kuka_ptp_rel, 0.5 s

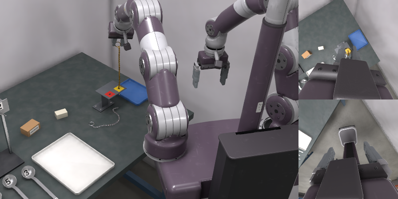R joints -26 14 -1 125 0 42 26, 346 -51 1195, 0 0 -100, 0 -100 0, 94. L joints 4 40 6 76 0 24 -10, 671 229 1200, 55 3 -84, -8 -99 -9, 23. Torso joints 872. Camera -795 469 2065, 76 -20 -61, -22 -97 4

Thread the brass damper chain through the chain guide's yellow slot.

L: PTP_REL {A1 0.10, A2 6.70, A3 0.25, A4 -4.71, A5 0.36, A6 2.42, A7 -0.35}
L: GRIP(0.0)
